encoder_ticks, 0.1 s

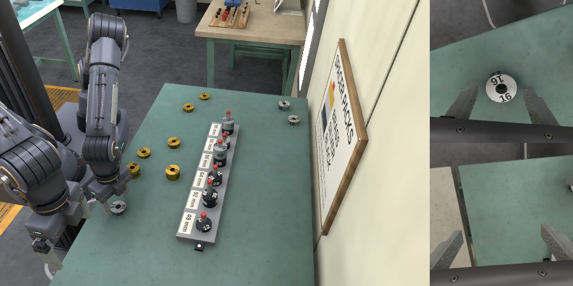R joints 16 -4 -12 103 -19 73 -24, 311 -432 1062, 0 0 -100, 0 100 0, 110. L joints -54 61 10 89 -24 51 56, 279 -209 881, 0 0 -100, 39 92 0, 64. Torso joints 510. Base. Camera 670 -739 1666, -13 73 -67, 98 19 1
2235,2003,1916,3215,1828,2874,1780,110,1429,2738,2164,3060,1774,2631,2688,64,510,0,0,2048

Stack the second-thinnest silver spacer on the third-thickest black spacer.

2235,2003,1916,3215,1828,2874,1780,110,1430,2757,2157,3065,1769,2607,2691,58,510,0,0,2048
